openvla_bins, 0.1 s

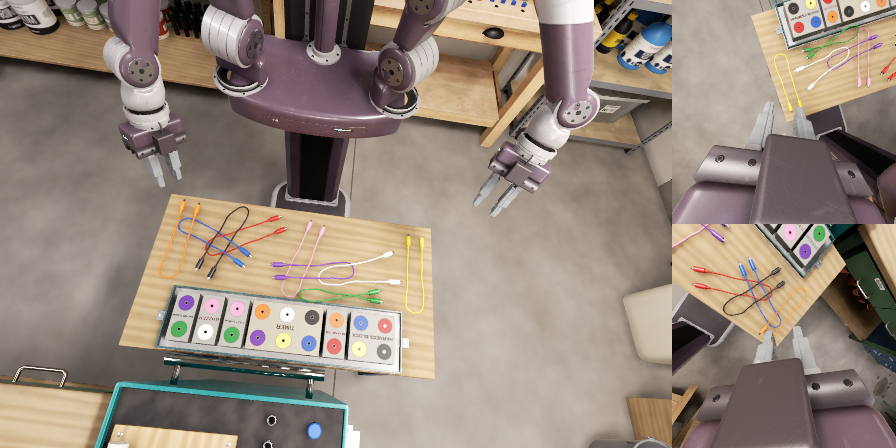R -345 -99 682, -13 69 72, -64 50 -59, 26. L 316 -41 698, -34 70 63, -83 -54 16, 30. Base. Camera 873, 11 -41 -90

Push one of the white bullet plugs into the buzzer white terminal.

142 134 129 132 109 110 71 128 128 128 128 128 128 81 128 128 128
